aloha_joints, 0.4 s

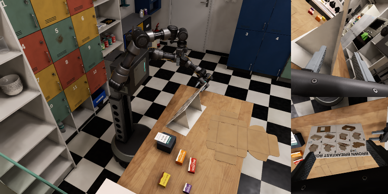R joints 159 -16 -136 72 -25 81 -158, 452 66 509, 0 0 -100, 0 100 0, 110. L joints 66 41 -96 47 1 92 -87, 591 275 134, -17 -99 0, -85 15 50, 56. Torso joints 761. Base. Camera 838 -1279 1305, -36 68 -64, 90 44 -3
[1.150, 0.707, -1.668, 0.819, 0.014, 1.610, -1.521, 0.51, 2.772, -0.285, -2.369, 1.251, -0.437, 1.418, -2.763, 1.00, 0.761, 0.000, 0.000, 0.000]

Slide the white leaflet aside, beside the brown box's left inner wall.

[1.153, 0.716, -1.673, 0.993, 0.025, 1.444, -1.512, 0.30, 2.772, -0.285, -2.369, 1.251, -0.437, 1.418, -2.763, 1.00, 0.761, 0.000, 0.000, 0.000]
